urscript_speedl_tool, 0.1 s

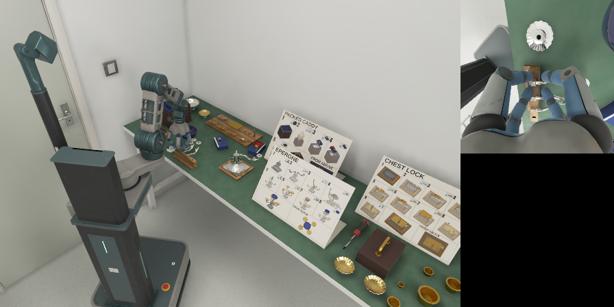R -292 1134 1521, -8 99 -9, 100 8 0, 30, tips 0 -24 157, 25 0 157, 0 24 157, -25 0 158. Base. Camera 2001, 0 62 79, 100 0 0

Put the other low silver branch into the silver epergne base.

speedl(in_tool([0.005, -0.003, 0.032, 0.00, 0.00, 0.00]), a=5)
rq_move(208)
set_thumb([0.000, 0.000, 0.000])
set_index([0.000, 0.000, 0.000])
set_middle([0.000, 0.000, 0.000])
set_ring([0.000, 0.000, 0.000])
set_base([0.000, 0.000, 0.00])
